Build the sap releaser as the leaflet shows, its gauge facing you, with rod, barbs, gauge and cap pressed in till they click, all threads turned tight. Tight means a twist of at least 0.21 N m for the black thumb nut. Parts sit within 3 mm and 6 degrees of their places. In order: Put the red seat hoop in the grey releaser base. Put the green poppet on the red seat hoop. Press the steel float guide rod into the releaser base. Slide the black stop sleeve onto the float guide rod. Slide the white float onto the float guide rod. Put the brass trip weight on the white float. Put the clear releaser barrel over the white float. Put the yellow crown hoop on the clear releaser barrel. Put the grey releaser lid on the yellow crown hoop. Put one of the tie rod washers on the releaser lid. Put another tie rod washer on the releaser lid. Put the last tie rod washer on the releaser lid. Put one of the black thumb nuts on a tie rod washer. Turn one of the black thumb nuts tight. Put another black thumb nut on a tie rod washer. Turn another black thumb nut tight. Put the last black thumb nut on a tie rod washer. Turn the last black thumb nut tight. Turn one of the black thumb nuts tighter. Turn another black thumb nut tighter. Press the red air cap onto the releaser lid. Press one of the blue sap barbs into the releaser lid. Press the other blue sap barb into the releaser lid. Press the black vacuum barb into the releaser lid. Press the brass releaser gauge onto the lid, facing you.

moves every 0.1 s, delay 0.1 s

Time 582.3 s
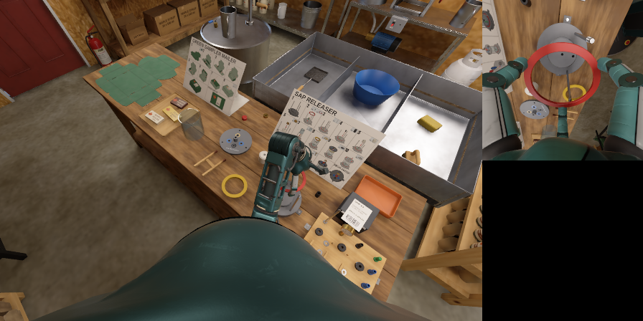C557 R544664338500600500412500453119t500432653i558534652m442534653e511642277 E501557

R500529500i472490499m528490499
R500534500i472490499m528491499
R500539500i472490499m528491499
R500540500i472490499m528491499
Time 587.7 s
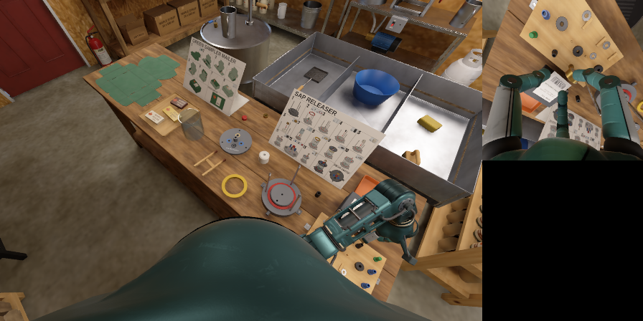C557 R609673288499600500415499552040t500470653i524514652m477513653e538636268 E501557

R537530472499516499500t500504500i499500500m501500500
R530526477500514499500t500506499i496498498m504497498
R523522483500511498500t500498501i504502502m495503502
R513518491500506498500t500499501i502501501m498501501
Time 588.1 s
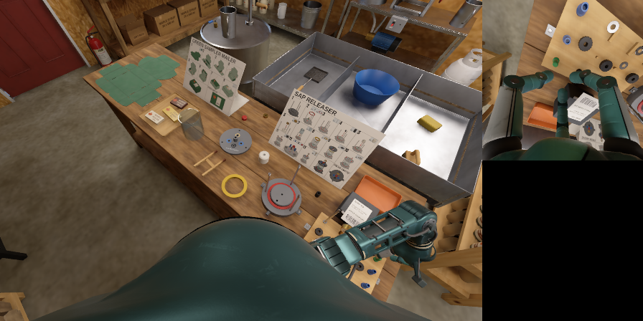C557 R623685276499600500429499571028t500474651i519511650m482510651e548631266 E501557

R505515497t500500501i504502502m496502502
R501509500
hold
hold
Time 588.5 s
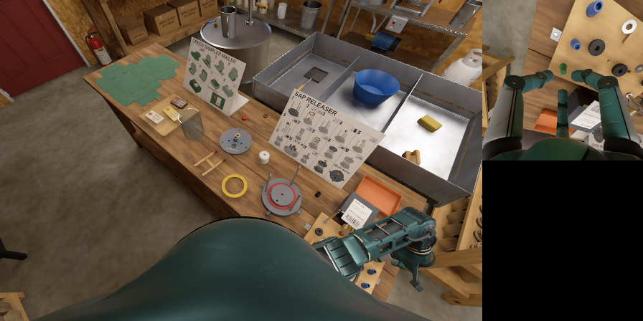C557 R626690275500600500432500573034t500474652i522513652m478512653e551628265 E501557

hold
R499507499500501500500
R499515498
R499518498
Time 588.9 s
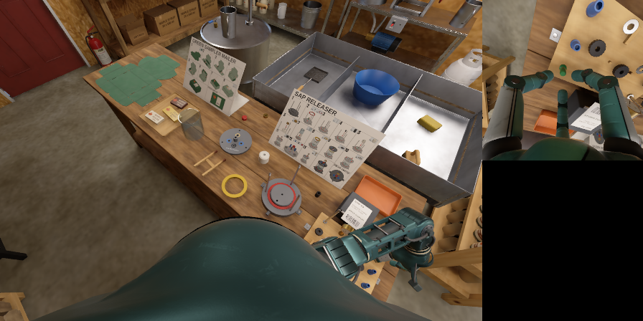C557 R625693274500600500432500574035t500474652i522513652m478513653e551629265 E501557

R499518499
R500515500
R500511500
R500506500
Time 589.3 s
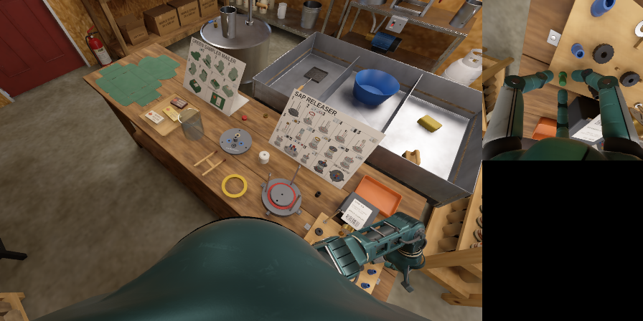C557 R625700274500600500432500574035t500474652i522513652m478513653e552628265 E501557

hold
hold
Rt500502500i498499500m503498500
Rt500504500i496498500m505497500
Rt500504500i496497500
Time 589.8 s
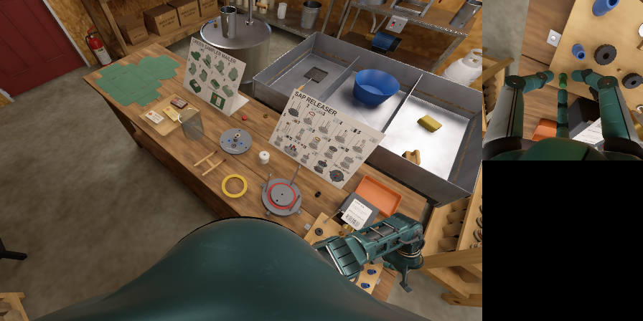C557 R625701274500600500432500574032t500475652i522512653m480512653e553627266 E501557

Rt500504500i496497500m505497500
Rt500504500i496497500m505497500
Rt500504500i495497500m505497500
Rt500504501i495497500m505497500
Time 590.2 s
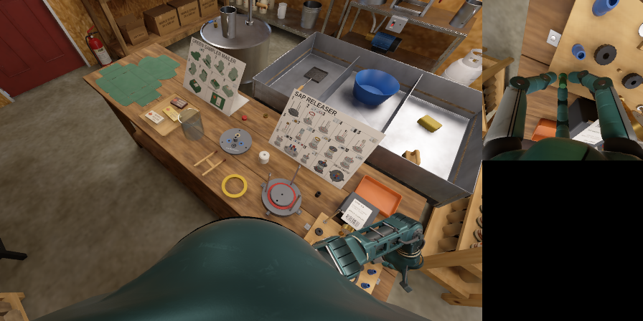C557 R625701274500600500432500574020t500481652i516509653m486508653e552628266 E501557

Rt500504501i495497500m505497500
Rt500505500i495497500m505497500
Rt500506499i495497499m501499499
Ri500500499
